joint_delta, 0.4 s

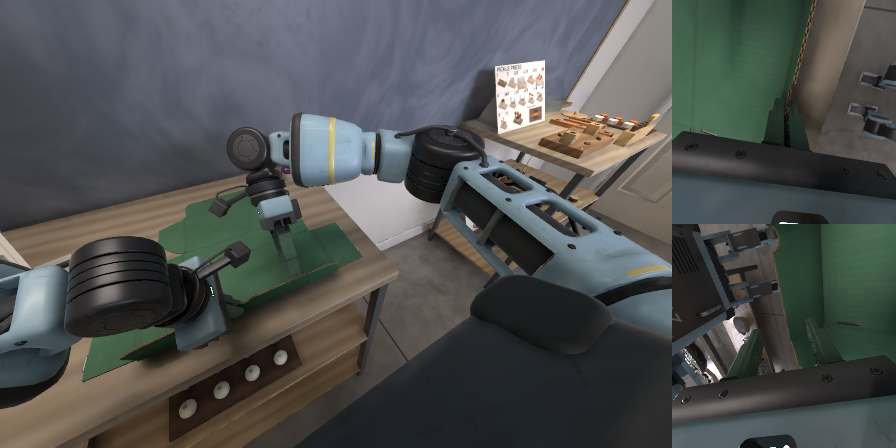R joints 119 21 -92 78 127 -107 -28, 449 -93 96, -62 5 -78, 78 1 -62, 52. L joints 114 28 -88 121 72 -77 1, 441 20 52, 26 -26 -93, -96 1 -27, 3. Torso joints 405. Base. Camera 186 -41 431, 64 -37 -68, -50 -87 0

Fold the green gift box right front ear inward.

R552616523674430586535448 L491499505476532506482498 T503 B500500500
